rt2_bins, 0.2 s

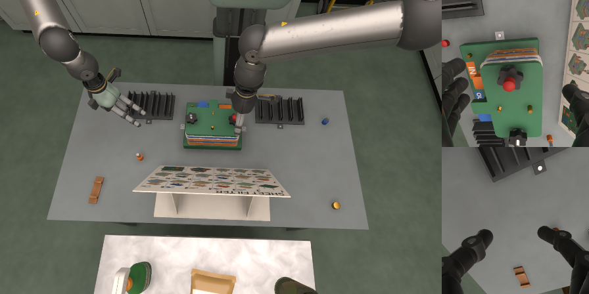R 358 -441 154, 1 0 -100, 33 95 0, 51, tips 0 -35 145, 23 102 129, 0 33 147, -23 102 130. L 383 -8 208, -5 0 -100, 99 -16 -5, 109, tips 0 65 146, 23 -62 147, 0 -62 147, -23 -62 147. Base. Camera 777 -79 906, -37 1 -93, -3 100 3

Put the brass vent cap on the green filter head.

0 128 128 128 128 128 128 153 128 128 128 128 128 128 128 128 128 128 128 128 149 159 120 128 128 163 67 128 126 128 128 134 128 128 134 128 128 134 128 128 128 128
